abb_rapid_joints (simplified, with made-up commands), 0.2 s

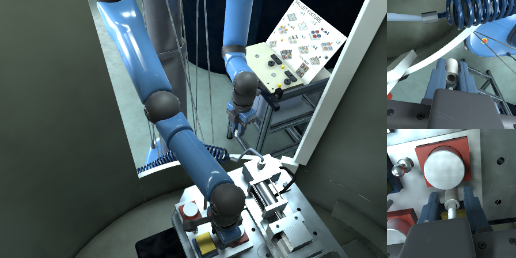R joints -4 46 52 0 -97 -83, 683 -171 424, 0 0 -100, 100 -4 0, 36. L joints -25 -7 123 0 -113 -53, 359 83 387, 5 -3 -100, -98 -21 -4, 19. Torso joints 806. Base. Camera 916 -361 1252, -57 27 -78, 43 90 0
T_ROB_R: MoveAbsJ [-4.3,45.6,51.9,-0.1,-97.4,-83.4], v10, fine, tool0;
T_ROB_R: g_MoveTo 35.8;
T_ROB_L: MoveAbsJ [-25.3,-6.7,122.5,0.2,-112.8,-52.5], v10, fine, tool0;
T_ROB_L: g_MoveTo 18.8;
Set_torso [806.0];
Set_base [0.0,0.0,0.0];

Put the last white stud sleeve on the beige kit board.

T_ROB_R: MoveAbsJ [-4.3,45.6,51.8,-0.1,-97.1,-83.4], v10, fine, tool0;
T_ROB_L: g_MoveTo 8.8;
Set_base [0.1,-0.1,0.0];
